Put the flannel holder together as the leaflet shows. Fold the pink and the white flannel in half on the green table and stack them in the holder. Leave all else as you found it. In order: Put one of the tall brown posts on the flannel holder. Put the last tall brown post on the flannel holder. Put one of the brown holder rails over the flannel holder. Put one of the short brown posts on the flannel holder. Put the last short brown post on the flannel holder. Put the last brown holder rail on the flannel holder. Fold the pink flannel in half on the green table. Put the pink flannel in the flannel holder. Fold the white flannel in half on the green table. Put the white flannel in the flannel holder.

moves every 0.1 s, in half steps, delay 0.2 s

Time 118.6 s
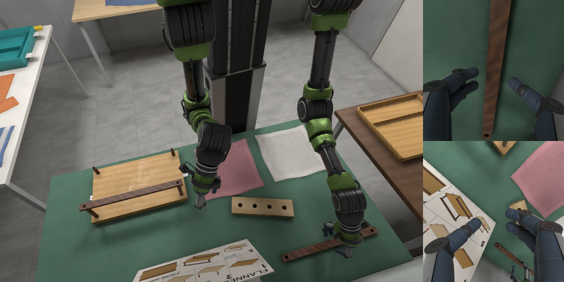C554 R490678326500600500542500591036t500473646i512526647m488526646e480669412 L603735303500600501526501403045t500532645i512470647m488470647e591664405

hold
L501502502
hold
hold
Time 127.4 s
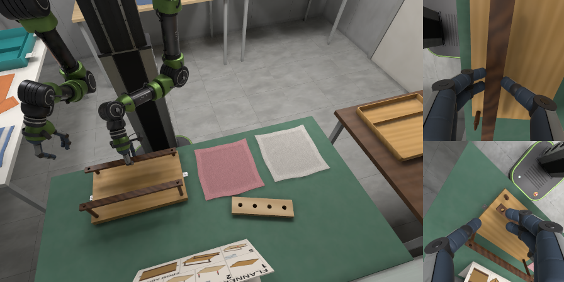C554 R350678374500600500549500587036t500473646i512526647m488526646e347669460 L405713385500600500525500403021t500519645i512481647m488481647e452669472

L500498504
L494502519
L488506537500498500500
L487510544
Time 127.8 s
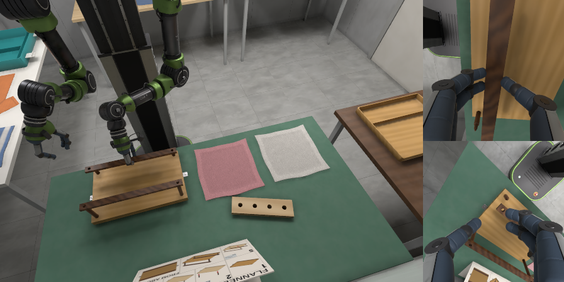C554 R350678374500600500549500587036t500473646i512526647m488526646e347669460 L405713386499600500525500403021t500519645i512481647m488481647e452669472

L488512541
L492516529
L496516517
L498518507
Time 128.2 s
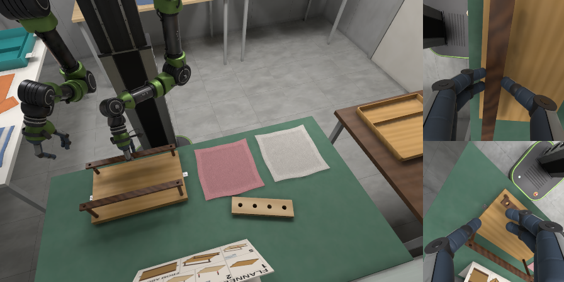C554 R350678374500600500549500587036t500473646i512526647m488526646e347669460 L403715393500600500526500403021t500519645i512481647m488481647e454670475

L499518503
L501518502
L501520502
L501522502
